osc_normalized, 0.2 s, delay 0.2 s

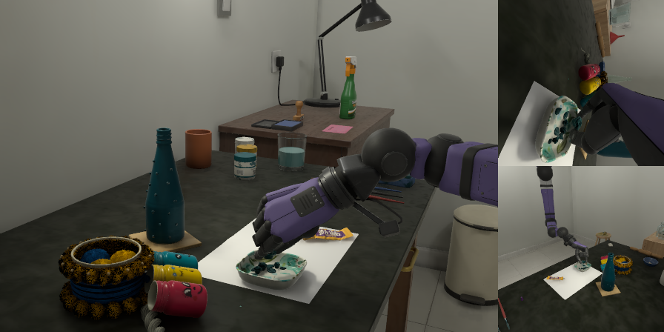R 398 -229 50, 38 -53 -76, 80 60 -2, 6, tips 15 29 122, 15 66 123, 7 34 80, -8 30 72, -18 31 65. Base. Camera 412 545 399, 3 -96 -27, -100 -4 3

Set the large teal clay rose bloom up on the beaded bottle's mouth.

[0.114, -0.077, 0.239, 0.001, -0.004, -0.019, 1.00, 0.000, 0.000, 0.000, 0.000, 0.000, 0.000, 0.000, 0.000, 0.000, 0.000, 0.000, 0.000, 0.000, 0.000, 0.000, 0.000, 0.000, 0.000]
